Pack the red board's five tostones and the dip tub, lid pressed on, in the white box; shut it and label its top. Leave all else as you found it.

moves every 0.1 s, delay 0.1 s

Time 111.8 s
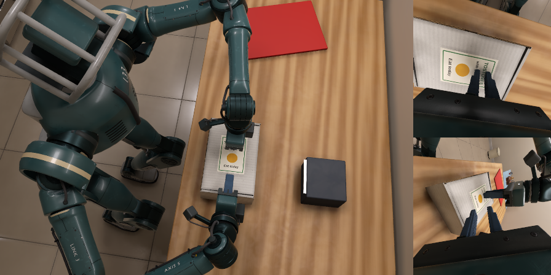C565 R515740328513546588506411545024e439735257 L520754363500600500514500599012e515695438

R494472466 L499491487
R495474467 L500498484
R496476469 L500505485
R497481476 L500510490
R498487484 L500511496
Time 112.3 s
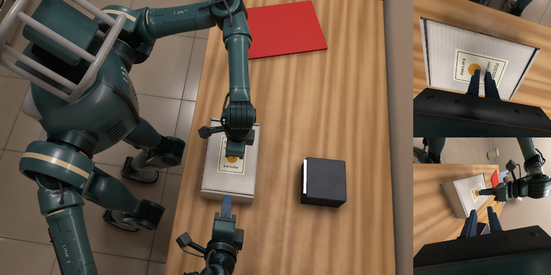C565 R512726311513546588506411545024e436730255 L519754356500600500514500599012e515695431

R499494493 L500508500
L500503500
L500499500
L499494497
L498490490
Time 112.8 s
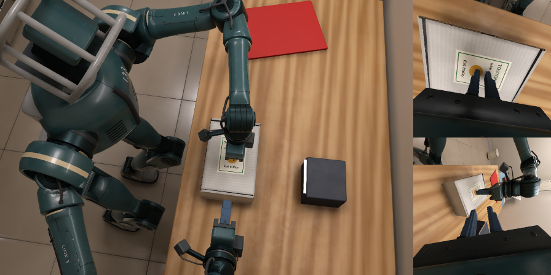C565 R512725310513546588506411545024e436729255 L519753355500600500514500599012e515695430

L497491484
L497498481
L498505481
L498510487
L499511495
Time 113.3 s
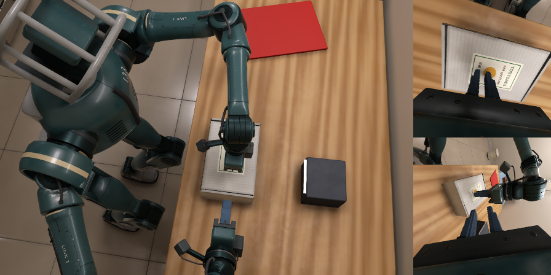C565 R512725310513546588506411545024e436729255 L518754346500600500514500599012e514696421

R500500500 L500508499
L500504500
L500500500
L500496500
L500489500e497492500
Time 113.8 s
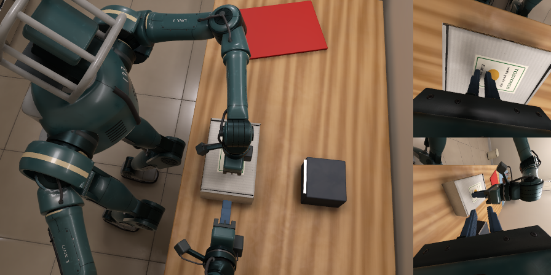C565 R512725310513546588506411545024e436729255 L518754346500600500514500599012e514696421

L500484500
L500488500
hold
hold
hold
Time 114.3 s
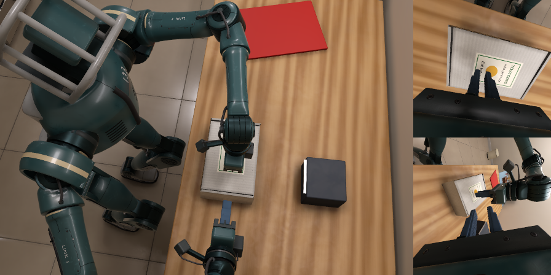C565 R512725310513546588506411545024e436729255 L518750346500600500514500599012e513694421

R500500500500500500540 L501490503500500500540
R500500500500500500540 L501479507500500500540
R500500500500500500540 L501470515500500500540
R500500500500500500533 L500469524500500500540
L500473536500500500535
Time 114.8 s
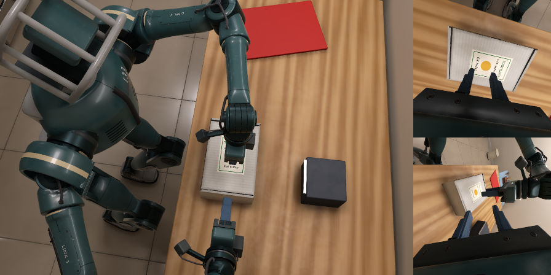C565 R512725309513546588506411545060e436729255 L518737354500600499514500599049e512689427

L500481545
L500484548e497492545
L500485547
L499485545
L500487542
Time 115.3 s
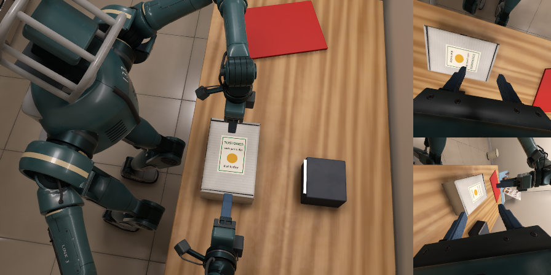C565 R512725309513546588506411545070e436729255 L518729377500600499514501599070e510686451

L500490532
L500493521
L500496510
hold
hold
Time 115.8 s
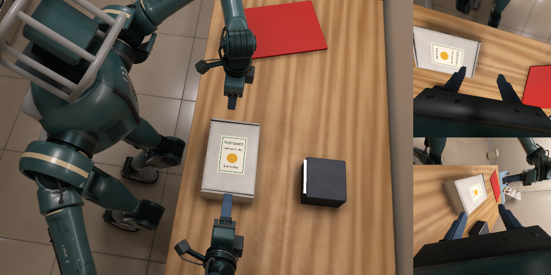C565 R512725309513546588506411545070e436729255 L518726387500600500514500599070e508686460

hold
hold
hold
hold
hold
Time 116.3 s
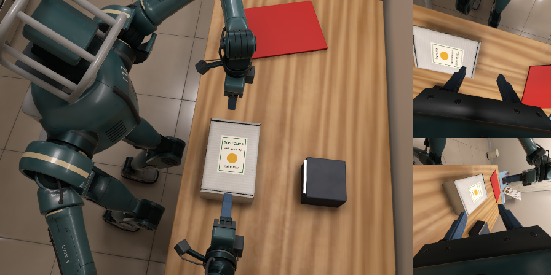C565 R512725310513546588506411545070e436729255 L518726387500600500514500599070e508686460

hold
hold
hold
hold
hold
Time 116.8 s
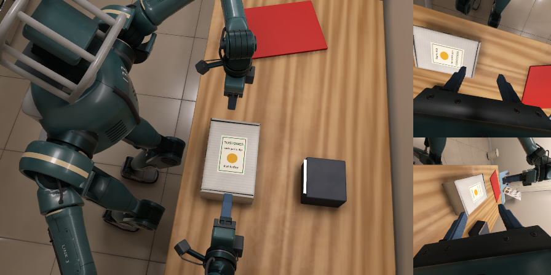C565 R512725310513546588506411545070e436729255 L518726387500600500514500599070e508686460

hold
hold
hold
hold
hold
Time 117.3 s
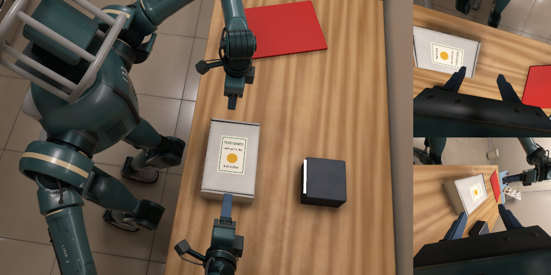C565 R512725310513546588506411545070e436729255 L518726387500600500514500599070e508686460

done
